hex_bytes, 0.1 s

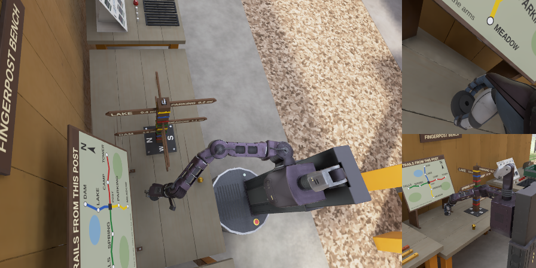R 4 1217 126, -3 100 -3, -99 -3 12, 48, tips 13 7 105, 20 67 105, 5 67 105, -8 34 52, -17 33 46. Base. Camera 1303, 19 91 36, 98 -20 0

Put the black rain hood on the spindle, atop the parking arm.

7F280879A7D17F180B96D800800800800800800800800800800800800800800800800800800
